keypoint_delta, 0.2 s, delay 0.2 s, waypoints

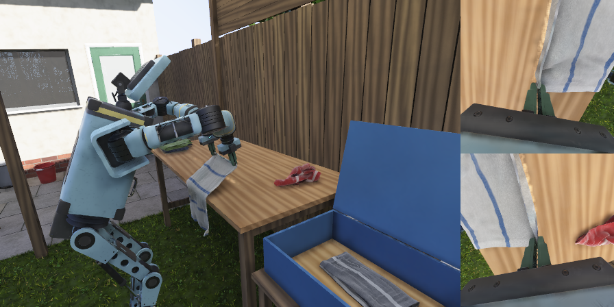R -7 432 1304, 20 97 11, 85 -23 47, 4. L -129 431 1520, 20 98 10, -85 22 -47, 5. Base. Camera 776, -2 28 96, 100 6 0

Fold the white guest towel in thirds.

R524523512515497508507497503 L524524513513497507505497503 B500500500
